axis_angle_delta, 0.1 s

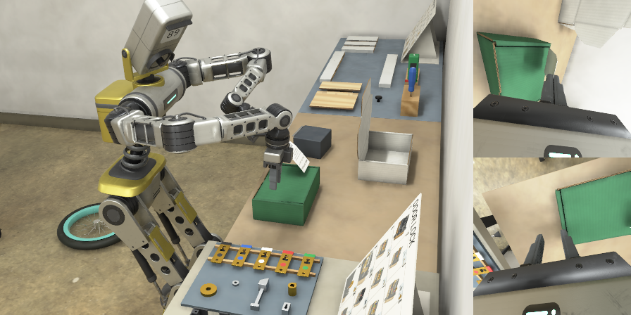R 492 -185 161, -8 0 -100, 4 100 0, 33. L 465 46 175, 80 -6 -59, 59 -4 81, 0. Base. Camera 833 -1592 989, -27 85 -46, 96 28 -6

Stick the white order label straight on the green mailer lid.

right position: 0.0 0.0 0.0
left position: 0.6 -5.5 -0.2; rotation: 0.00 0.00 1.00 1.0; gripper: 0.0
base: 0.0 0.0 0.0
